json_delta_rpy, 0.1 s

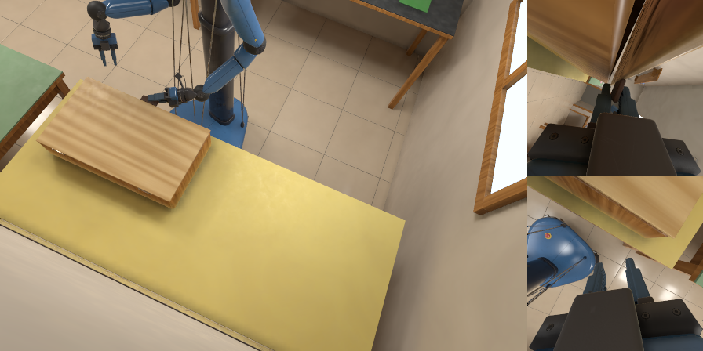R 343 -229 166, 27 18 -95, 82 -56 13, 32. L 342 26 129, 71 -69 -14, 25 7 97, 15. Base. Camera 780 885 1403, -35 -18 -92, -63 77 9

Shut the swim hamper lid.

{"left": {"position": {"x": -0.3, "y": 0.0, "z": -3.6}, "rotation": {"roll": 0.0, "pitch": -0.3, "yaw": 0.0}}}
